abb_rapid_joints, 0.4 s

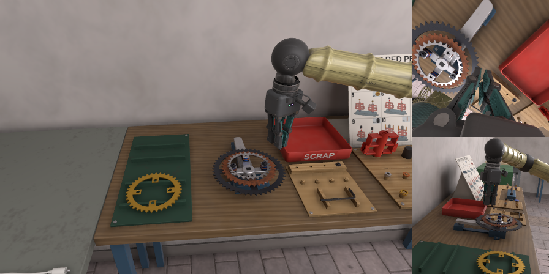R joints 109 41 90 102 106 98 -132, 713 -125 118, 1 0 -100, 25 -97 0, 8. Torso joints 431. Camera 119 229 558, 81 -20 -55, -25 -97 -2
MoveAbsJ [108.9,40.6,90.1,102.5,106.3,98.3,-131.5], vmax, fine, tool0;
g_MoveTo 7.6;
Set_torso [431.1];

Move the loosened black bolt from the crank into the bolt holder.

MoveAbsJ [111.1,51.2,87.8,106.0,106.6,100.1,-119.9], vmax, fine, tool0;
g_MoveTo 0.0;
